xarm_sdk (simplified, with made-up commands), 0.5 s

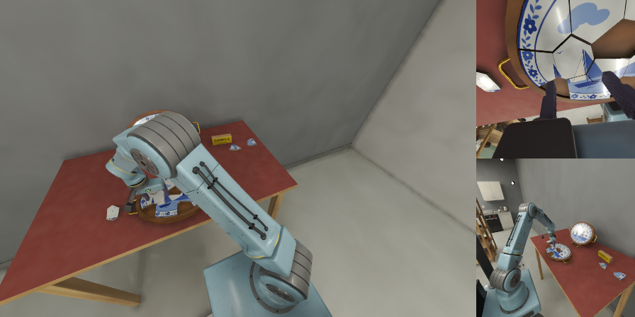R 487 346 61, 0 1 -100, -13 -99 -1, 65. Base. Camera 15 152 626, 66 -29 -69, -40 -92 0
arm.set_servo_cartesian([486.7, 345.9, 60.5, -179.7, -0.2, -7.5])
arm.set_gripper_position(767)
base.move(0.0, 0.0, 0.0)

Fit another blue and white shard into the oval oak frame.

arm.set_servo_cartesian([549.3, 219.4, 72.2, -179.7, -0.1, -7.4])
base.move(0.0, 0.1, 0.0)
